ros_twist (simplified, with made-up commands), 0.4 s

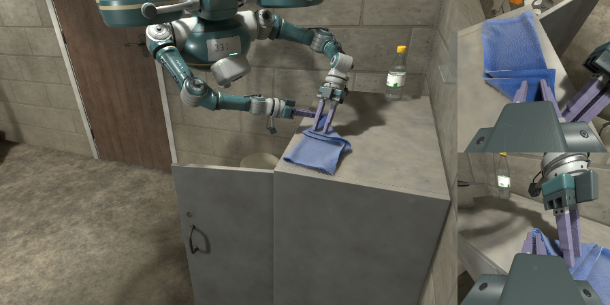R 309 274 945, 29 92 -26, 96 -28 8, 4. L 384 233 933, 25 -47 -85, -89 -46 0, 27. Camera 1237 -397 1435, -82 29 -49, 36 93 -7

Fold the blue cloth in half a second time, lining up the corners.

right_twist: {linear: {x: 0.000, y: 0.000, z: 0.000}, angular: {x: 0.00, y: 0.00, z: 0.00}}
right_gripper: {position: 0.000}
left_twist: {linear: {x: 0.000, y: 0.000, z: -0.005}, angular: {x: 0.00, y: 0.00, z: 0.00}}
left_gripper: {position: 0.017}
